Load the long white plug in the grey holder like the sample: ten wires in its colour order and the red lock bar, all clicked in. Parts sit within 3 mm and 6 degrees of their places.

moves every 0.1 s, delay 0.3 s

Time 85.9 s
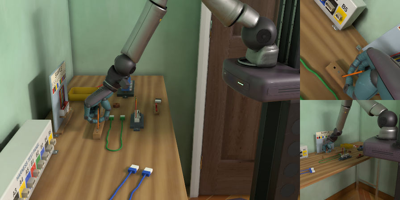C520 R452625526500600500405500468000t518538605i520549606m506543573r490540565l479539558e520496536

Rt500494502i498513502
Rm500500502
hold
hold
hold
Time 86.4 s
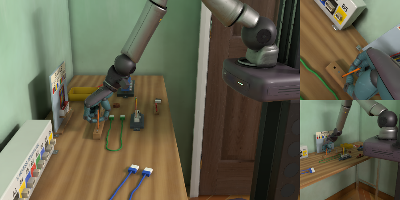C520 R452625526500600500405500468001t518535606i519558607m506543573r490540566l479539559e520496536

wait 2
R501499498t500505500i501495500
R501499495
R501499495i501495500
Ri500495500
Ri500495500
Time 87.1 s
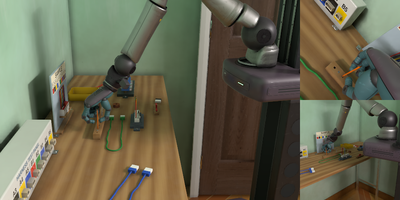C520 R452625526500600500405500468000t518536607i519558608m506543574r490540566l479539559e520496536

Rt499496500i500495500
R501499500t500505496i501493496m500500499r500500499
Rt502516488i503485488m500500497r500500497l500501498
Rt504527480i505478480l501500497
Ri505478481m500500497r500500497
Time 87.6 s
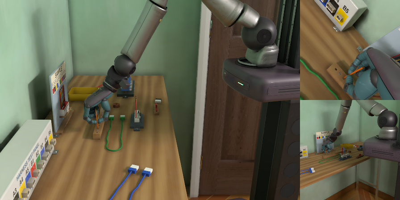C520 R452625525500600500405500468000t517536607i519553608m506543574r490540566l479539559e520496535

Rt504526481i505477480m500500497r500500497l501501498
Rt504522484i505479483m500500497r500500497l501500498
Rt503518488i504482486m500500497r500500497l500500498
Rt502514491i503486490m500500497r500500497l500500498
R501498500t502512493i503488492m500500497l500500498
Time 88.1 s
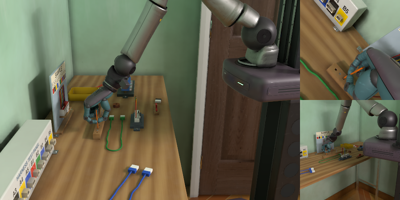C520 R452624525500600500405500468000t517539606i519552608m506543569r490540562l479540556e520496535

R501496500m500500497r500501497l500501498
R501493500
R501490500m500501498l500501498
R501487501e505491510
R501484501r499502499l500501499e507490513
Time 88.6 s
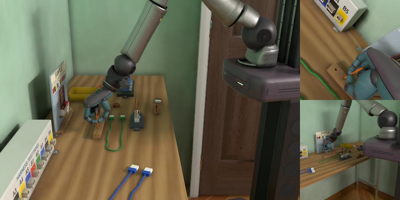C520 R452624525500600500405500468000t517539606i519551608m507543565r490540557l479540552e520495535

R501478501e510486520
R501469500e516482533
R507463507499500500500e522477541
R519463520498500501500e528474541
R533471533496500501500e531473532
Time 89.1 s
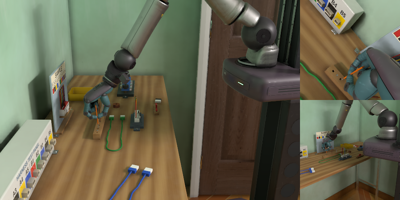C520 R452617525500600500405500468000t517538606i519551608m507544563r490542556l478541551e524490541

R544482543495500502500e529476525
R550491548494500501500t502513492i503487490m500501499r500501500
R552496551494500501500t503516490i504485488
R553498552494500501500t503519488i504482486
R553500552494500501500t504521485i505480483
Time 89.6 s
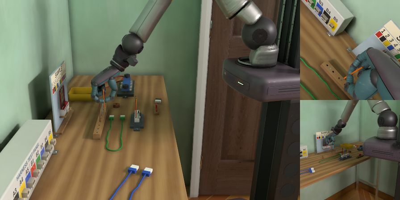C520 R462606535499600496405498468000t517538606i519551608m507544563r490542556l478541551e535480554

R546508544495500501500t504522484i505479482
R534521530496500501500t504523483i505478481
R520529514t504524482i506478480
R510529501
R504521496
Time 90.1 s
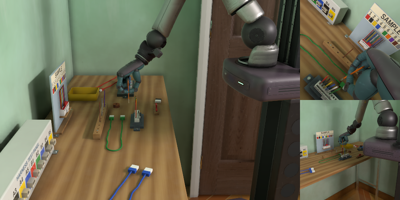C520 R482607555497599488405493469000t517539606i519551608m507545562r490543556l478541551e542478564

R502511495t504523483i505479481r500500499
Rt503519487i504482485m500500499r500501498l500501499
Rt503515491i504485489m500500498
Rt502512493i503488491m500500499
R501500500
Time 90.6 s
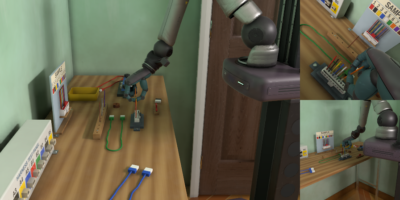C520 R485616556497599487405493469000t517539606i519551608m507545562r490543556l478541551e537483567

Rm500500501r500500501
R502501500502500500500
R503502499504500500500
R503504499
R501505499
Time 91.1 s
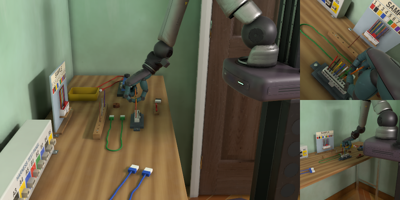C520 R485616556497599487405493469000t517538606i519551608m507545562r490544555l478542550e536483567

R501506500
R500506500
R501504500
hold
hold
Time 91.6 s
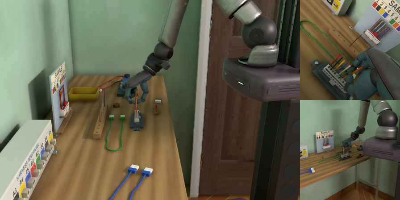C520 R486618555497599490405494468000t517538606i519551608m507545562r490544556l478542550e535484565

R501500500
hold
hold
R501503500
R501507500
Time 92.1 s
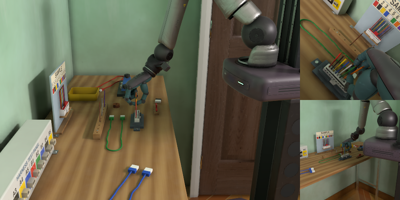C520 R486619555497599490405494468000t517538606i519551608m507545562r490544556l478542550e534485565

R501510500e494509505
R501510500
R501509500
R501508500
R501507500
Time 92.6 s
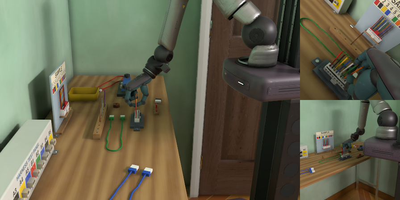C520 R485622555497600490405494468000t517538606i519551608m507545562r490544556l478542550e532487566

R501508500t502514492i503486490m500500501l500499501
R501508500t503517490i504483488
Rt503520488i504482486
Rt504522485i505480483l501500500
Rt504524483i505478481
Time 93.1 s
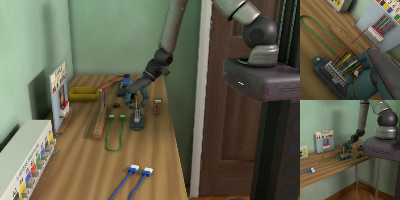C520 R485624556497599490405494468000t518538606i519551607m507545562r490544556l478542550e531489567

Rt505525482i506477480
hold
R502504499
R502506499
hold
hold
R501506499
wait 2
R501507499
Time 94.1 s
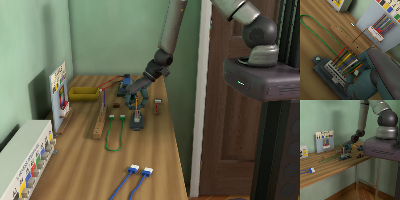C520 R485624556496599490405493468000t518539605i519551607m507545563r490544556l478542551e531489567

R502508499
hold
Rt505525481
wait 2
R502505499t502514492i503487492
R502502499t500500501i500499500
R502501499t500498500i500502500
R501500499t500499500i500501500
R500493502t500497500i500503500
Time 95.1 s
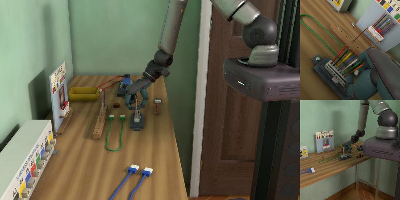C520 R485624556496599490405493468000t518539605i519551607m507545563r490544556l478542551e531489567

R499482505t500495500i499504500
R499467505t500487500i498514500m500499505r500498503l500499504
R498455505t500490503i498513501m500498507r500496504l500499503
R488453510501500500500t500495501m500498507r500498504l501498506
R475459517502500500500m500500506r500498504l500499503
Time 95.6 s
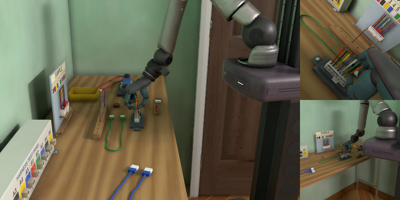C520 R485621556497599490405494468001t517534605i519555607m507545563r490544556l478542551e534486566

R459473526504500499500m500500505r500498503
R448487533504500498500r500500505l500500502
R442496537505500498500
R441502538505500498500r500501503
R446512535505501499500l501500502
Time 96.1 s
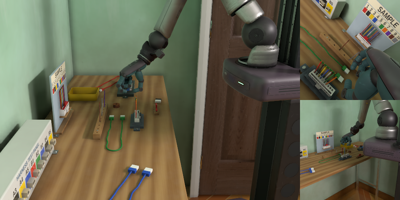C520 R474606564498600493405496468013t517527607i517567608m507543573r490539563l478540557e540479564

R454523530504501499500
R469535520
R484542511502500500500
R495540504
R500531501
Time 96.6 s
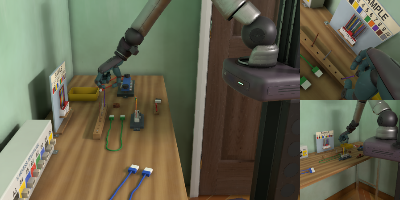C520 R453612577500600499405500468013t517527606i517567608m507543574r490540566l479540559e527492564

R500519500
R501509500
hold
hold
hold
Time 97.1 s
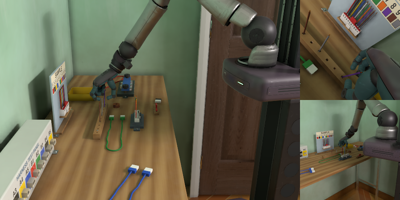C520 R451624578500600500405500468013t517527606i517567608m507543574r490540566l479540559e523500569

hold
hold
R501499498
hold
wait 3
R501500500t500505500i500495500
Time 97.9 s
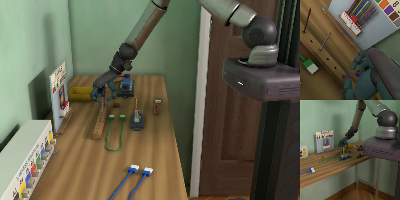C520 R451624578500600500405500468013t517527606i517567608m507543574r490540566l479540559e523500569

R501501501
hold
Ri500495500
R501500500t500501500i501495500
Rt500497500i501495500
Rt500496500i501495500
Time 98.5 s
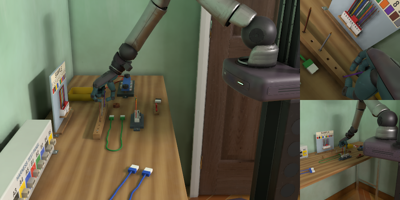C520 R451624578500600500405500468006t517532607i518562608m507543574r490540566l479540559e523501570

Ri500495500
Ri500495500
Rt501500500i500497500
Rt501508497i501494496m500500499r500500499l500500499
Rt500505500i500498500m499500500r500500501l500499500
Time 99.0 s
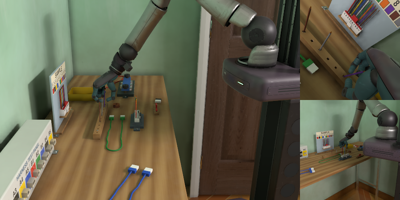C520 R451624578500600500405500468005t517529606i519554608m507543574r490540566l479540559e523501570

Rt500505500i500500501
Rt500503501i500501501m500500501r500500501
Rt500504500
Rt500505500
Rt500502499i500498499
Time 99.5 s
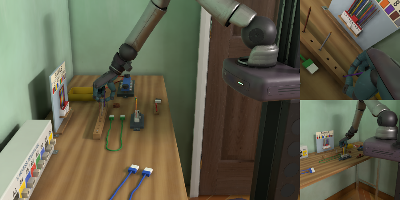C520 R451624578500600500405500468000t518535606i519552608m506543574r490540567l479539559e523501570

Rt501511493i502487492m500500498r500500498l500501499
Rt503520485i505479483m500500497r500500497l501500497
Rt504525481i506476479m500500497
Rt504524482m500500497r500500497l501501497
Rt504525482i506475478m500500497r500500497l501500497
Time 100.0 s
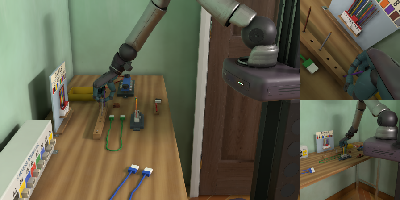C520 R451624578500600500405500468000t518539605i519552608m507543572r490540564l479539558e523501570

Rm500500497r500500497
Rm500500497r500500497l500500498
Ri506475476m500500497r500500497l500500498
R501497500
R500495500i507474476m500500497r500501498l500501498
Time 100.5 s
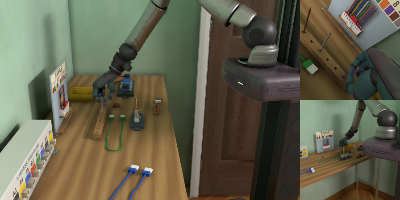C520 R451624578500600500405500468000t517540606i519552609m507543568r491540561l479539554e523501570

R500491499
R500488499
R501485499m500501498r499501499l500501499
R501482500
R501475500
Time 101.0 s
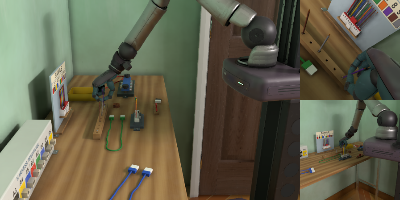C520 R451622578500600500405500468000t517540606i519552609m507544564r491540558l479540552e524500569

R503468499r500501499l500501500
R512464493499500501500e516472485
R525466486
R540475479498500502500r500501499
R551484474
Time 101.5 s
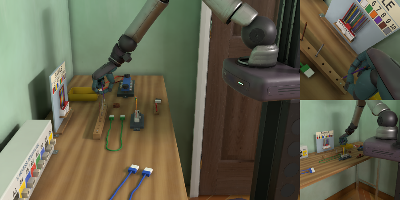C520 R452612578500600500405500468000t517540606i519552609m507545563r490542557l478542551e527493565

R557492471498500503500
R559496469498499503500
R559500469498499503500e526480503
R556505470
R541517476499500502500
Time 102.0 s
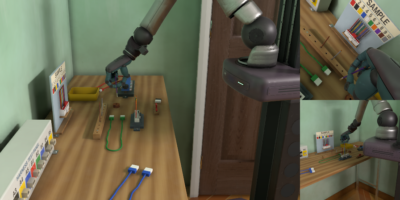C520 R470606568496600498405496468000t517540606i519552609m507545563r490543556l478542551e540480566

R525527483
R511529489
R505524492
R502514494
hold
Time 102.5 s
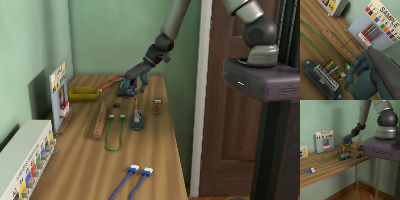C520 R485612559494600496405493468000t517540606i519552609m507545563r490543556l478542551e540480565

hold
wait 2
R501499500500500501500
R501500500501500502500
R502501501502500503500e494502491
R502503501e491503489
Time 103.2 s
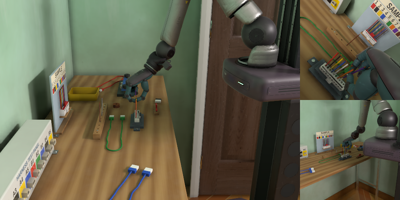C520 R485616557494600496405493468000t517540606i519552609m507545563r490543556l478542551e537482565

R501505501e490505488
R501506500e490506490
R501505500e492506492
R501503500
hold
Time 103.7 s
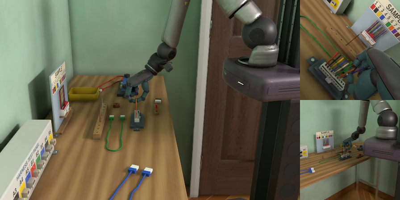C520 R485617557491600498406491468000t517540606i519552609m507545563r490543556l478542551e534483561

R501500500t505523482i507474474
hold
hold
R501503500
R501507500e491507494
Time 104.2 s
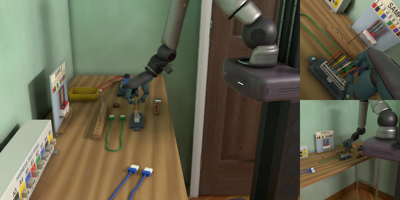C520 R486618557491600498406491468000t517540606i519552609m507545563r490543556l478542551e532484560

R501509500e488510491
R501510500e487511489
R501512500e486512490
R501513500e485514491
R501513500e486513491
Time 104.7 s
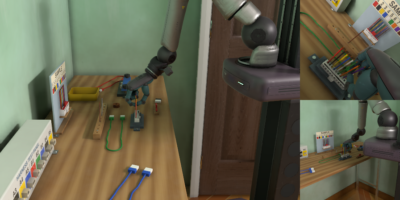C520 R486621557491600498406491468000t517540606i519552609m507545563r490543556l478542551e529487558

R502513500t505523484i507474475e487513491
R502512500t504524482i506475478e490511493
hold
hold
hold
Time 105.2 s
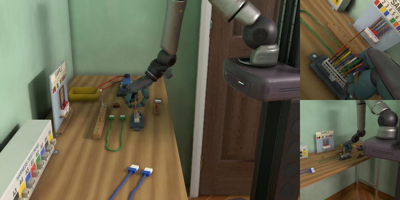C520 R485623557490599498406490468000t518540604i519554607m507545563r490543556l478542551e526489554

R502505499t503518489i505479486
R502501499t501506497i502492496
R502501500t500499500i500501500
R502500500i499500500
R501493503t500498500i498503500
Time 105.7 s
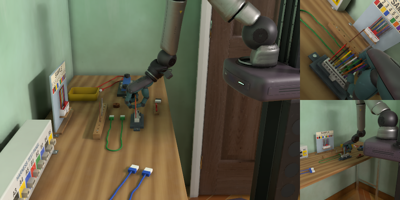C520 R485623558490599498406490468000t518540604i520553607m507545563r490543556l478542551e526489554

R500484505t500496502i499504500
R499469506t499489502i498513500m500499504r500500503l501498502
R498458503t499488503m500498507r500499504l500499503
R487456494500500499500t500492501m500498507r500498507l501498506
R473461485501500498500m500500506l500500504
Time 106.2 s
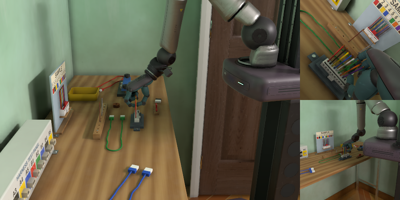C520 R485617559491600498406491468006t517532605i518562607m507544565r490542557l479541552e529486553

R457475476501500497500m499501505r500500504l500499502
R447488471501500496500r500500502l500500502
R442497467501500495500r500500502e486511492
R441502467501500495500m500500501
R446512470501501496500r500500502l500500501
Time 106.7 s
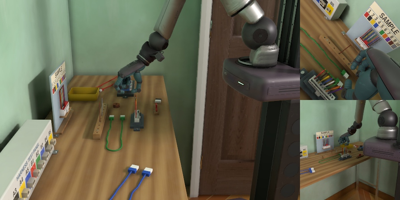C520 R471606551495600499405495468013t517527606i517568607m506543573r490541564l478540557e537477548

R455524475501501497500
R471536483
R485542491l501499501
R495537498
R499529500
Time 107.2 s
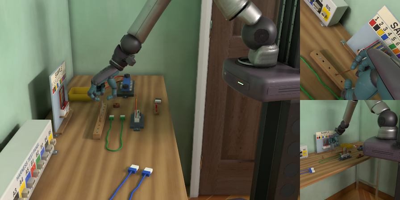C520 R453614541501600500405501468013t517527606i517568607m506543574r490541566l478540559e526487546

R500517500
hold
hold
R501500501
hold
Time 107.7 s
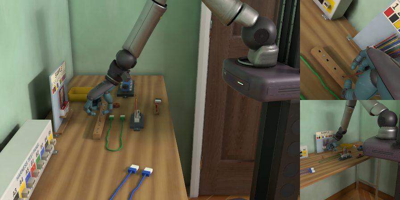C520 R452624541500600500405500468013t517527606i517568607m506543574r490541566l479539560e520495545

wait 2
R501501501t500505500i500496500
R500502502
Ri500496500
Ri500495500
hold
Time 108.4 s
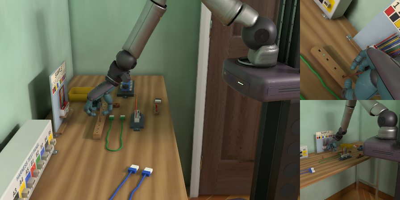C520 R452624541500600500405500468009t517530606i517565607m506543574r490541566l479539560e520496545

Rt500501500i500495500
Rt500502500i500495500
Rt500502500i500495500
Rt500503500i501495500
Rt500503500i501495500
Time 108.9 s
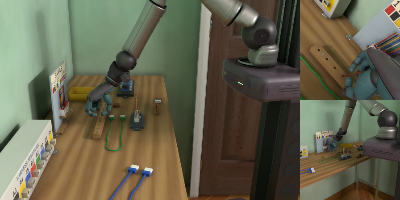C520 R452625541500600500405500468003t517533606i518559608m506543574r490541566l479539560e520496546

Rt500503500i501495500
Rt500503500i500496500
Rt500503500
Rt501503498i501495497r500500499
Rt502514491i503486490m500500498r500500497l500500498
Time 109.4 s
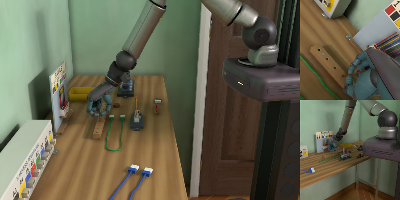C520 R452625541500600500405500468000t517537606i519553608m506543574r490541566l479539560e520496545

Rt504522483i506479481m500500497l500500497
R501498500t504524481i506477479m500500497r500500497l501500497
R501496500t504522485i505478482m500500497r500500497l501501497
R500493500t503521486i505479484m500500497r500500497
R500490500t504523483i506477480m500500497r500500497l500500498
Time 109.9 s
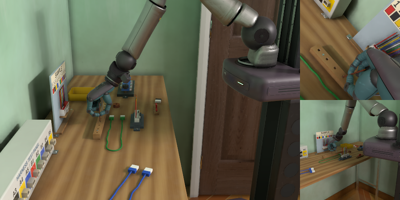C520 R452625541500600500405500468000t517539605i519551608m506543571r490541563l479539557e520496545

R501487501t504525480i506476477m500500497r500500497l500500498
R501484501m500500497l500500498
R501478500t504522484i506478481m500500497r500501497l500501498
R501471500t503518487i504481484m500500497l500501498
R507465503t502514491i503485488m500500497r499501497l500501498
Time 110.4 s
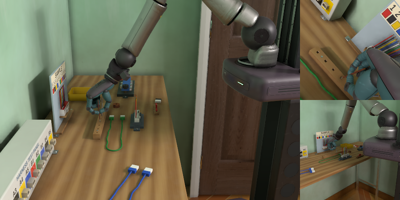C520 R451620541500600500405500468000t517539606i519551608m506543566r491540559l479540553e521494546

R518464510500500501500t502512493i503487490m500500497l500501498
R532470519500500502500m500501498r499501498
R545480527500499503500
R553490532499499503500
R556495534499499503500
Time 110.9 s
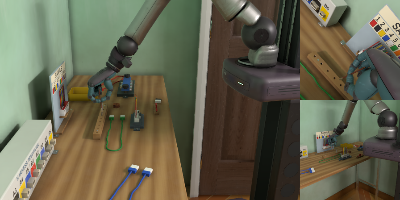C520 R457607545499600500405499469000t517538606i519551608m506544562r490542556l478541550e530484547

R557498535499499503500t502512493m500501500r500501500l500501500
R556501534500499503500
R548510527500499503500t502513492i503486489
R532522516t502512493i503487490
R517529505
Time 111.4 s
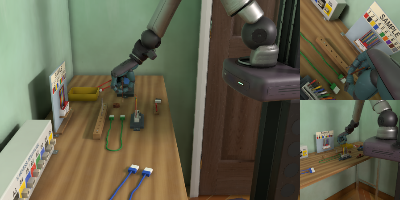C520 R479606558494600499406494467000t517538606i519551608m506545562r490543555l478542550e539476553

R507527497
R503518494
R502509495
hold
hold
